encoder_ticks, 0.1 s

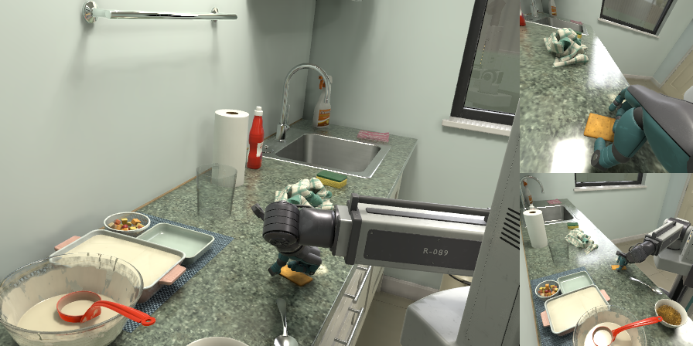R joints -68 91 5 -41 -108 143, 351 366 12, 38 9 -92, 27 -96 2, 32, tips 15 13 110, 15 82 110, 6 36 87, -9 31 78, -18 32 70. Torso joints 593. Camera -547 803 585, 88 -34 -33, -33 -94 8
1277,3081,5,1587,823,3673,32,15,13,110,15,82,110,6,36,87,-9,31,78,-18,32,70,593

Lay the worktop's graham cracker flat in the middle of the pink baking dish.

1277,3069,5,1590,832,3680,32,15,13,110,15,82,110,6,36,88,-9,31,78,-18,32,71,593
